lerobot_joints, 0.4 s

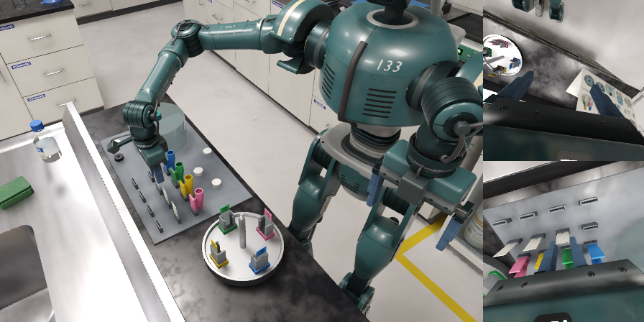R joints 72 64 -86 94 -97 80 41, 453 -363 74, -3 1 -100, -19 -98 0, 25. L joints -22 126 40 125 125 -82 52, 334 249 325, 0 0 -100, 0 100 0, 110. Torso joints 466. Base. Camera 771 355 797, -49 -55 -67, -73 68 -3
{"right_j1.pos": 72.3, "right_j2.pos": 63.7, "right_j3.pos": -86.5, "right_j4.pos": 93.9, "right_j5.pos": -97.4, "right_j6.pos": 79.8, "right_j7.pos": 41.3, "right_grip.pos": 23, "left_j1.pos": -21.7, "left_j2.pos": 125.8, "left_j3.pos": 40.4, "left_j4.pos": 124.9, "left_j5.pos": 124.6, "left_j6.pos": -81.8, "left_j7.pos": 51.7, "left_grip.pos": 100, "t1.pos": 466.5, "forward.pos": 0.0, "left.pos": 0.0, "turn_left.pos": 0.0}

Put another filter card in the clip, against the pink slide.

{"right_j1.pos": 75.3, "right_j2.pos": 64.9, "right_j3.pos": -84.6, "right_j4.pos": 96.1, "right_j5.pos": -95.8, "right_j6.pos": 84.3, "right_j7.pos": 41.1, "right_grip.pos": 0, "left_j1.pos": -21.7, "left_j2.pos": 125.8, "left_j3.pos": 40.4, "left_j4.pos": 124.9, "left_j5.pos": 124.6, "left_j6.pos": -81.8, "left_j7.pos": 51.7, "left_grip.pos": 100, "t1.pos": 466.5, "forward.pos": -0.1, "left.pos": -0.1, "turn_left.pos": 0.0}
